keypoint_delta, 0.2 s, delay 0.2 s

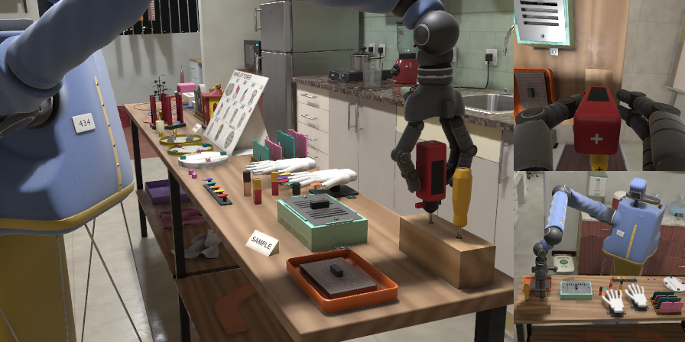R 317 292 1020, 2 100 2, 96 -3 28, 54, tips 0 -38 176, 15 38 178, -15 38 178. Base. Camera 1300, -1 25 97, 100 4 0

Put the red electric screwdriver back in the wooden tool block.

R500485500477501493523500507t500487500i500513500m500513500 B500500500
